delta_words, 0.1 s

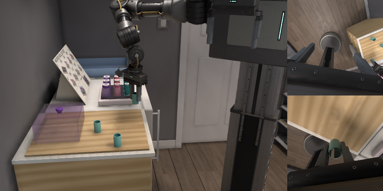R -37 481 1195, 0 100 -1, -72 0 70, 32. L 241 142 767, 0 100 0, -85 0 53, 110. Base. Camera 622, 0 37 93, 100 0 0

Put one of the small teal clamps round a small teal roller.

R left 8 up 30 away 42 tipaway 0 close 31 L right 0 B500500500
